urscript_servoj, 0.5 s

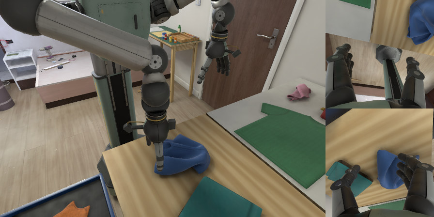R joints 106 21 -122 87 -65 16 2, 586 -144 127, 0 0 -100, -89 46 0, 89, tips 0 -58 145, 23 50 146, 0 50 146, -23 50 146. L joints 128 41 -121 115 -74 23 -110, 482 223 263, 0 0 -100, 0 -100 0, 126, tips 0 76 145, 23 -74 147, 0 -74 147, -23 -74 147. Torso joints 752. Base. Camera 910 -364 594, -65 48 -59, 60 80 0
servoj([1.8477, 0.3746, -2.1272, 1.5142, -1.1299, 0.2735, 0.0338]) # right
rq_move(74) # right
set_thumb([0.000, -0.058, 0.145]) # right
set_index([0.023, 0.050, 0.146]) # right
set_middle([0.000, 0.050, 0.146]) # right
set_ring([-0.023, 0.050, 0.146]) # right
servoj([2.2365, 0.7177, -2.1124, 2.0136, -1.2939, 0.4052, -1.9238]) # left
rq_move(0) # left
set_thumb([0.000, 0.076, 0.145]) # left
set_index([0.023, -0.074, 0.147]) # left
set_middle([0.000, -0.074, 0.147]) # left
set_ring([-0.023, -0.074, 0.147]) # left
set_torso([0.752])
set_base([0.000, 0.000, 0.0000])

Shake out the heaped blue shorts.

servoj([1.8032, 0.3530, -2.1334, 1.4793, -1.1083, 0.2519, 0.0373]) # right
rq_move(134) # right
set_thumb([0.000, -0.041, 0.145]) # right
set_index([0.023, 0.035, 0.146]) # right
set_middle([0.000, 0.035, 0.146]) # right
set_ring([-0.023, 0.035, 0.146]) # right
